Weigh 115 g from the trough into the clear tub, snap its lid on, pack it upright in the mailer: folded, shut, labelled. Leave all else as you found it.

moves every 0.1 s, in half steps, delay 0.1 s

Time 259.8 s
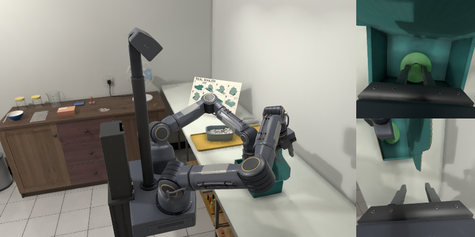C525 R601669496533594508592466520050e547632424 L583721543517599504522500402034e531644605

L498498502
L498498502500500498497
hold
L498498500500500500497
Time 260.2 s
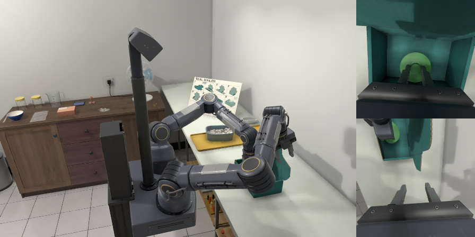C525 R601669496533594508592466520050e547632424 L583721543517598504522500402029e531644605

hold
L498498500500500500497
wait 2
L502492500
L508488502
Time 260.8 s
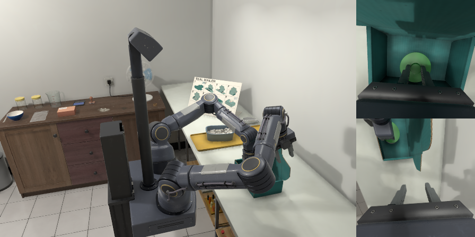C525 R601669496533594508592466520050e547632424 L583721543517598504522500402028e531644604

L516490502
L522496503
L518504502
L508510500500500500518
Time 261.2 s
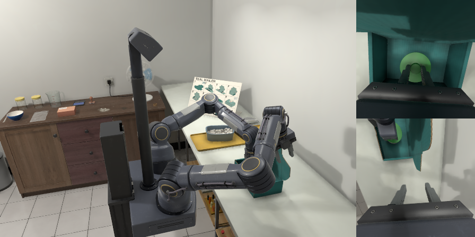C525 R601669496533594508592466520050e547632424 L586720543517598504522500403028e532644603

hold
hold
L498500502
Le502510502
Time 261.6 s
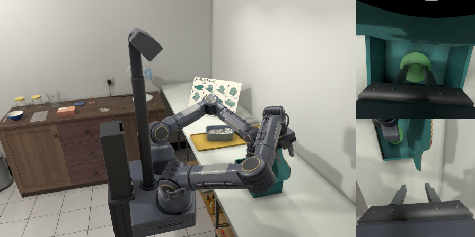C525 R601668496533594508592466520050e547632424 L588721543517599504522500403041e533645602

hold
hold
hold
L498492500
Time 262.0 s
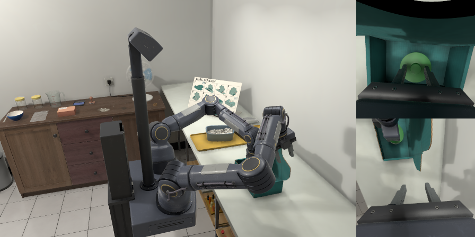C525 R601669496533594508592466520050e547632424 L588721543517599504522500403046e533646603

L498460500
L498422500
L498402502e486456499
L498412502e488464497
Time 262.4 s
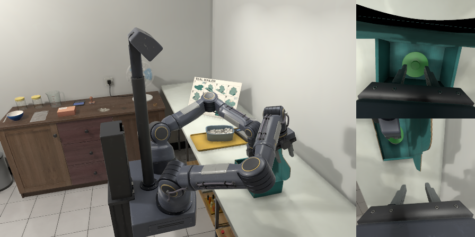C525 R601669496533594508592466520050e547632424 L588710543517598504522500402046e532641603

L500444502e495480497
hold
L498498500
hold
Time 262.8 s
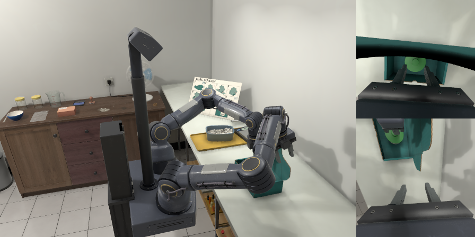C525 R601669496533594508592466520050e547632424 L588701543517599504522500402046e530636603

L495496503500504498494
L489486522500516498500
L483476539501528496500
L478470551499534494500
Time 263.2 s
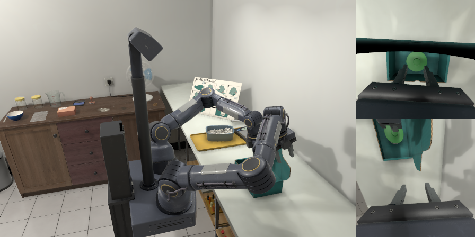C525 R601669496533594508592466520050e547632424 L587700544518598503517500402043e528635604

L476468550499536494500
L477468548501534496500e458496550
L477470546501534496500
L479472547501534496500
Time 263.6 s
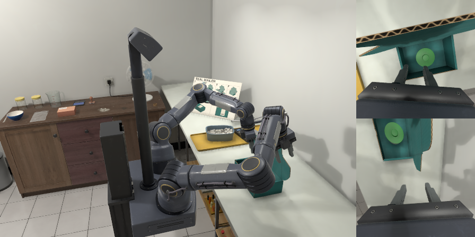C525 R601669496533594508592466520050e547632424 L582693556522598498489500401040e519632615

L479470547501534496500
L484472544501534496500
L488474543501534494500e466508533
L495476542501534494500
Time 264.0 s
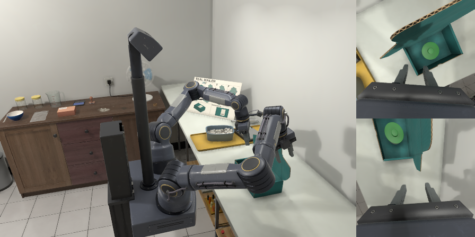C525 R601668496533594508592466520050e547632424 L579687566524597492464501407040e510631624

L500476545501536496500
L506478544499536496500
L509480543499538494500
L513480544501538494500e492524517
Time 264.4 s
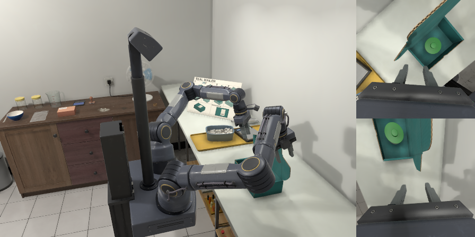C525 R601669496533594508592466520050e547632424 L580682575525596486442503419040e504634630

L515480542501538494500
L518484541501540494500
L516488536501540494500
L519492527501536494500
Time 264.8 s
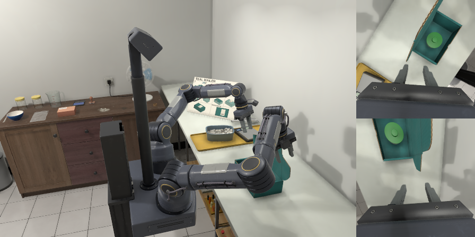C525 R601669497533594508592466520050e547632424 L583679584524595479421506439040e502638633

L520498519501532496500
L527508508501530496500e529528490
L528512502501530494500
L518510500501520496500
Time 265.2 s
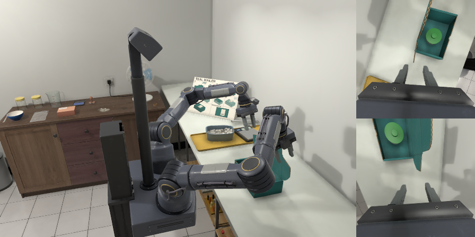C525 R601669497533594508592466520050e547632424 L588679587521594475410509457040e505642632

hold
hold
hold
L503518495
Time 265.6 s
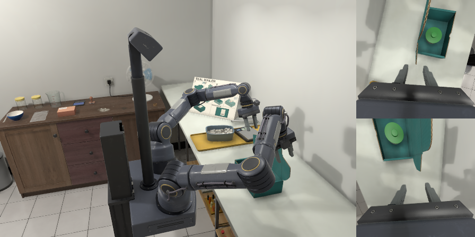C525 R601668497533594508592466520050e547632424 L591680587520594473407510465040e508644631

L508536490500500500460
L511546486
L509542488
L504526493
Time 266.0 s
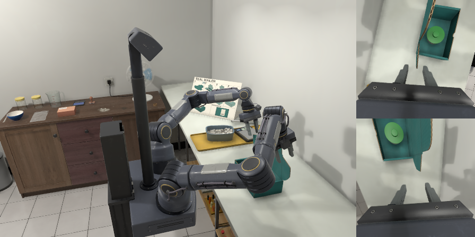C525 R601668497533594508592466520050e547632424 L592687586520594473407510465038e509647631

L501508496
hold
hold
hold
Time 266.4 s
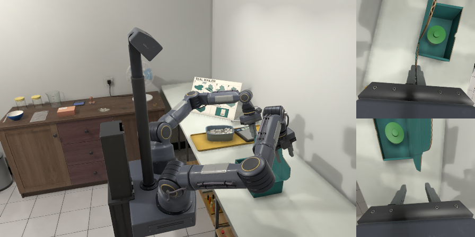C525 R601668497533594508592466520050e547632424 L593690585520594473407510465001e510649631

hold
R492502545501500496500 L490500498502500490500e489512512
R486504591501502494500 L482502496504500482500e470510524
R480502618499502494500 L478504499505500479500
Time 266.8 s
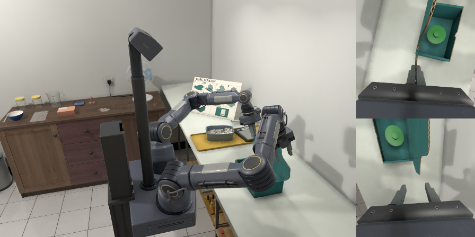C525 R600669502534594508591465520050e548632426 L592690584524593474407514465001e509649632

R477500612e537496590 L482504500504500480500
R474500607500500498500e533500591 L488502497503500488500
R472500608e526500594
R472498606e519500597
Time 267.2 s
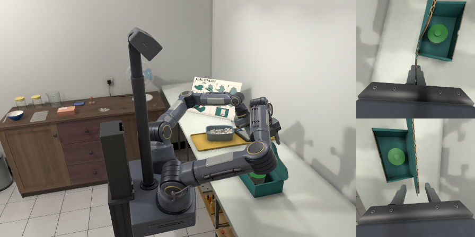C525 R596670526537593507591463519050e556630445 L589691584534591476410525466001e502650637

R472498608e514502602
R473500605e508504600
R473500605e502504601
R471500592e496504589
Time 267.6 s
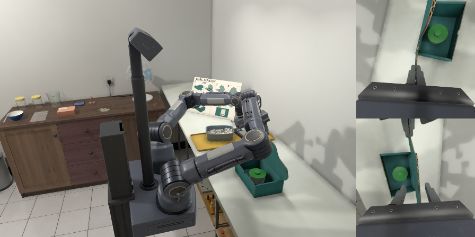C525 R590670549537593507591463519050e559630466 L590691584534591476409525466001e502650636

R471502575e493504570
R481502541e495504540
R491500512
hold
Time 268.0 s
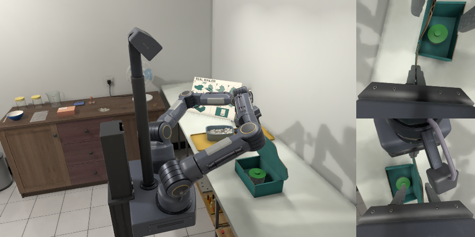C525 R586670562537593507591463519050e558631481 L589691584534591476409525466001e502650636

hold
hold
hold
R499496494
hold
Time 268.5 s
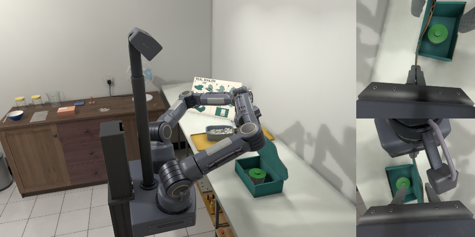C525 R586670562537593508591462519050e558631481 L589691584534591476409525466001e502650636

R499496494
hold
hold
hold
R483504494
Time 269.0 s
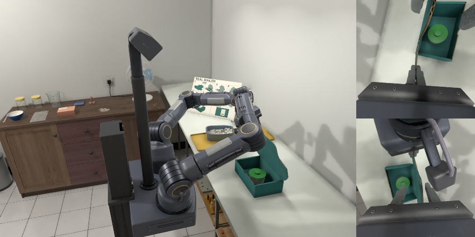C525 R586670562537593508591462519050e558630481 L589691584534591476409525466001e502650636

R469510491
R463516490
R465520490 L498498498500500498500
R467528493e508514494
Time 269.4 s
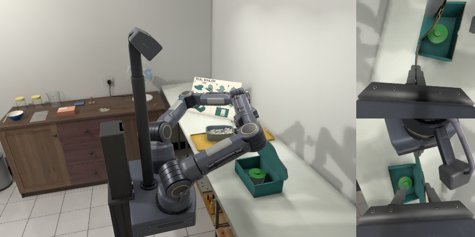C525 R582672561537592508590462519051e558630479 L589691584534591476409525466001e502650637

R471530493
R483522494
R491512496
hold
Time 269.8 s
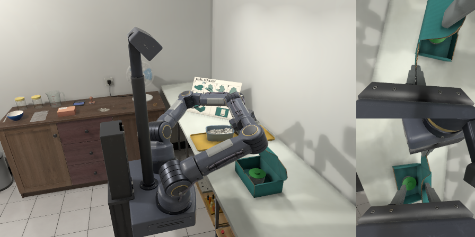C525 R577676560538592508590461519051e559631478 L589691584535590476409526467001e501650637

R497504497
hold
R497506497
R493526496
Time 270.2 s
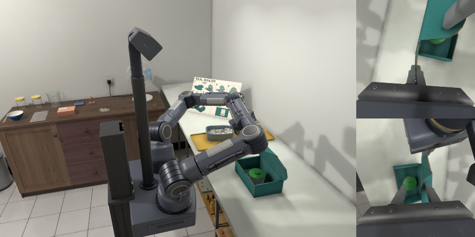C525 R576676560538592508590462519050e559632477 L589691584535590476409526467001e501650637

R489550495
R491562496
R497562497e513534499
R508556500e514540501
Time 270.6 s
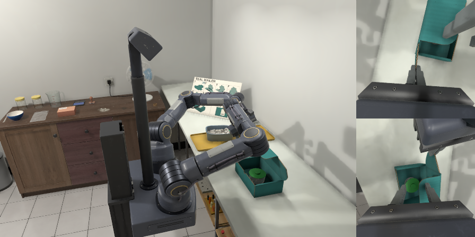C525 R575686560538592508590462519050e560634477 L589691584535590476410526466001e502650637

R520550500
R516532500
R502514498
R483492494
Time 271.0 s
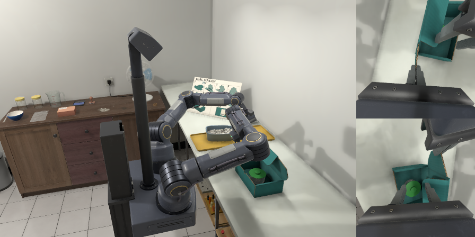C525 R578693560537592508590462519050e562640477 L590691584535591476410526466001e502650637

R468476489
R465460482
R470450477
R478440470e491472475
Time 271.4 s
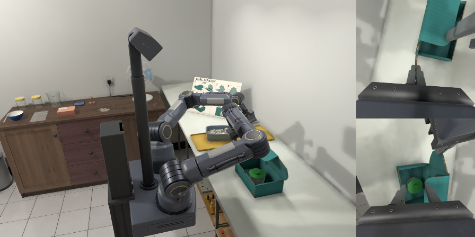C525 R572687558537592508590462519050e561636476 L589691584535591476410526466001e502650637

R482438469e491476475
R489458477
hold
R498498498
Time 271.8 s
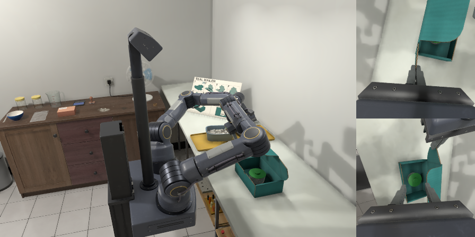C525 R569677553537593508591462519050e559630471 L589691584534591476409525466001e502650636

hold
hold
hold
hold
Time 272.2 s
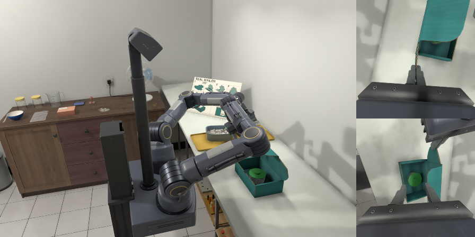C525 R570677553537593508591463519050e559630471 L589691584534591476409525466001e502650636

hold
R518490457504498501490
R537480416505498503500e499500405
R546474394505498503500e494504388
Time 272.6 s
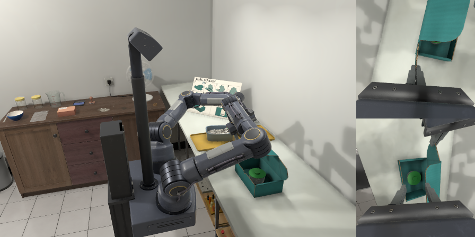C525 R571677551536593509591463520050e559630468 L589691585534591476409525466001e502650636

R546474396505498503500e488506391
R545478401507498506500e480508397
R546484404509496506500e477518401
R550494403510496508500e477532403
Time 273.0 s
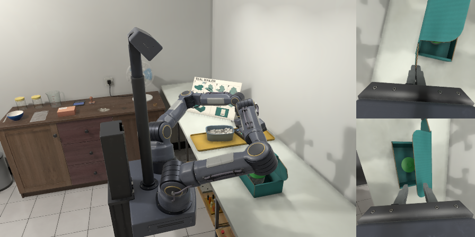C525 R581672529533593514592465519040e556631444 L589691584534591476409525466001e502650637

R554502406514494509500e477542411
R557514419516494510500e481550428
R567526431516494510500e489558446
R573542449518494512500e501562469
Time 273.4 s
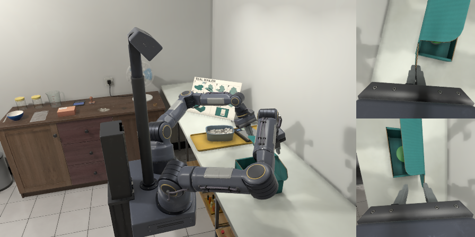C525 R594673508525593526593469520040e551639425 L589691584534591476409525466001e502650637

R576552462518494512500e509568486
R548552486511496507500e512550501
R521546507504498501460e512532509
R506542518e512526511
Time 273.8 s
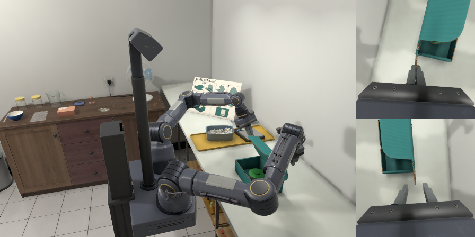C525 R607684502517592536594474521040e552652421 L590691584534591476409525466001e502650637

R504540517498500500500
R502526511
hold
hold
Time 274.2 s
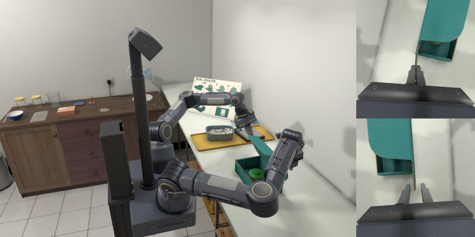C525 R609691505517592535594474521020e554656423 L590691584534591476409525466001e502650637

hold
hold
hold
hold
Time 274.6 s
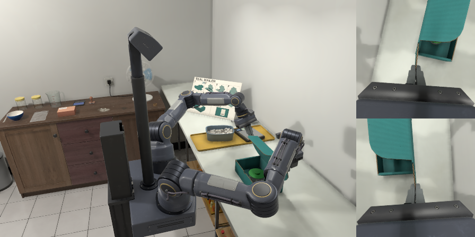C525 R608691505517592535594474521002e554656423 L589691584535591476409525466001e502649637

hold
R498498502
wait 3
R491498502504514499500 L495500497498490500500
R483500502508530500500 L489502493496482499500
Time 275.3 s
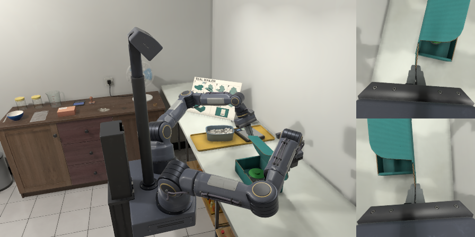C525 R608691505517592535594475521002e554656423 L589691584535591476410525466001e502650637

R479502501510536500500e486502479 L485502493494476499500
R479502501510536502500e488506481 L486502491494476499500
R481502502510536502500 L488502489494474499500
R481502504510538502500 L488504489492472498500
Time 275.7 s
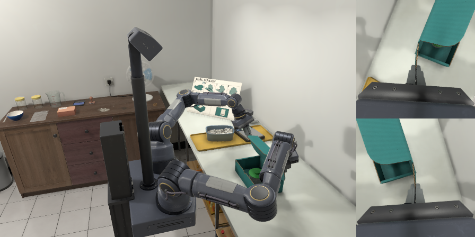C525 R605691505525590536597475494002e551656419 L587692583539589478417524449001e499648638

R480502506510536500500 L488502489492470498500e493494503
R480502508510536500500 L487502487492470498500
R482502508510538502500e497498495 L487504485492466498500
R482502508510536502500 L487504485492466498500
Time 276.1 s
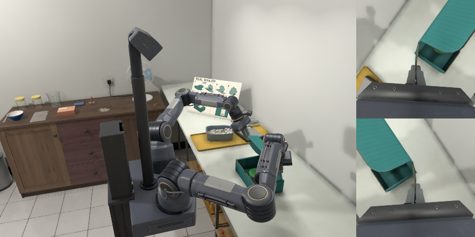C525 R601692506534588534592478467002e549654416 L585692581545587483431522431001e496646639

R481502510510536502500 L487504483492464498500
R481502510510536502500 L487502483492464498500
R483502513510536500500 L489502483490464498500e510492492
R485500513510536500500 L492502482490466498500
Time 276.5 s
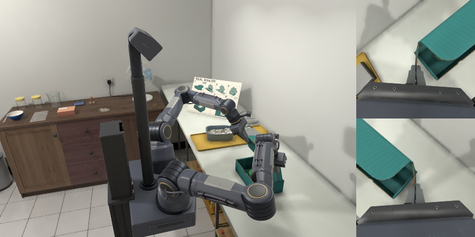C525 R598693508540586531582482445002e549652416 L583693578550586489449518416001e496642638

R485502513510536502500 L492502482490464498500
R487500513510534502500e514498521 L492502482492464498500
R487500513510536502500e516500522 L494502480492464498500
R486500515510536500500e517498526 L494502482490466498500
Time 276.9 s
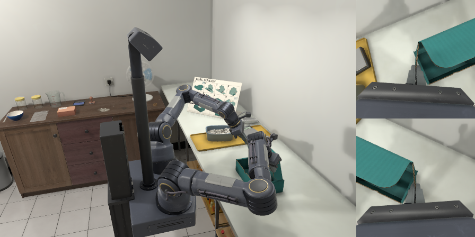C525 R595694511547585525562488423002e551650419 L581694574553585498477512403001e498640636

R486502515510534500500 L496502483491466496500
R488502516510534500500 L496504483491464496500
R490500516511534498500 L498502481491466496500
R488502516513536499500 L498502481491466494500e531502478
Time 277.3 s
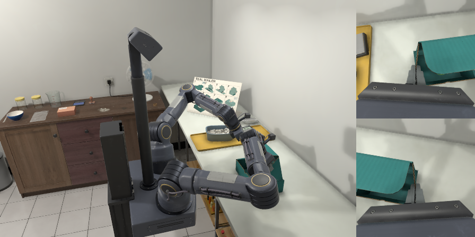C525 R593694514552583518540494409002e554649425 L581694571555583506503505400001e503638632

R488504516513532495500 L496504483492468490500e529506482
R485508511510528490500 L491510484495472487500e526508483
R483516504511516480500 L486518489500482480500
R480524498509506471500e504524499 L481526494505494470500
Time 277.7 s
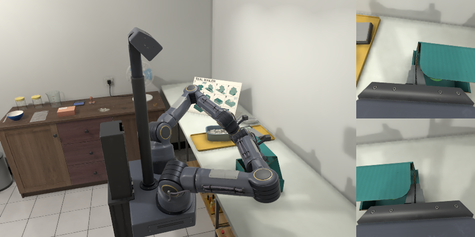C525 R591696517559580512521500402002e557649431 L580696567558580513523500403001e509638628

R479528493508500465500e503532497 L478530497508500465500
R481530494508500465500e505534497 L480530498508500465500
R483532494508500465500e507542504 L482532498508498465500
R484530497509500467500 L484530497507498467500
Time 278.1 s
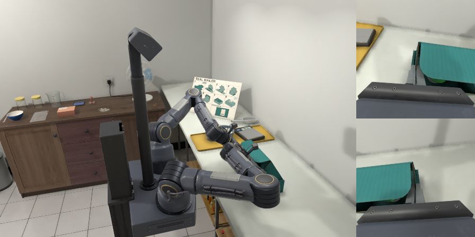C525 R587702516578561516519501402002e558655431 L576702566577561518524498403001e511644628

R488520497507500479500 L490518498505498479500
L496504499
hold
hold
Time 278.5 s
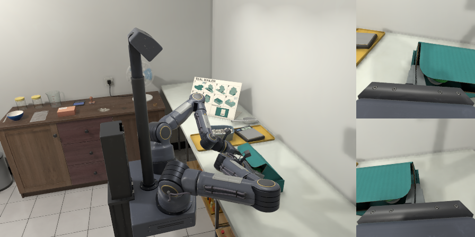C525 R586706516585550518519502402002e559661432 L575706566584550520524497403001e515651627

hold
hold
hold
R497498497500500498519
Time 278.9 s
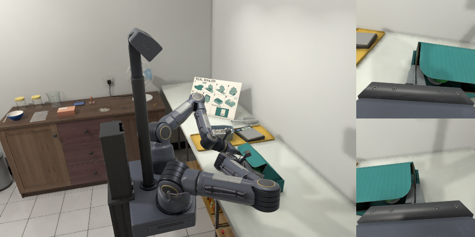C525 R586706516585550518519502402002e559661432 L575706566584550520524497403001e515651627

R497498495
R499498496
R499498496502502500500
hold
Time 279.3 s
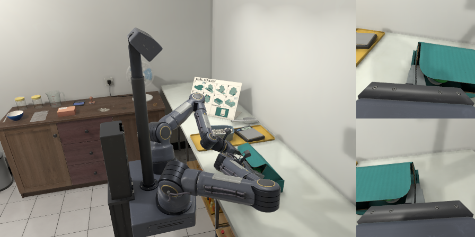C525 R586706515585550517519501402009e559660432 L575706566584550520524498403001e515651627

R496496499
R479486495
R462476487
R466476468
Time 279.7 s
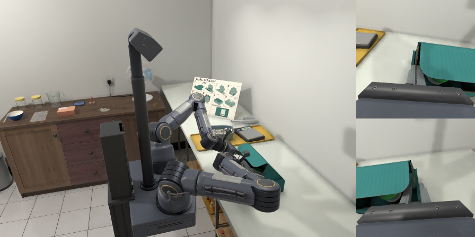C525 R583704514585550517519502402021e559660432 L575706566584551520525498403001e515651627

R484482451498498500538
R497478460491488502500
R500470482482478506500
R501462494477472509500
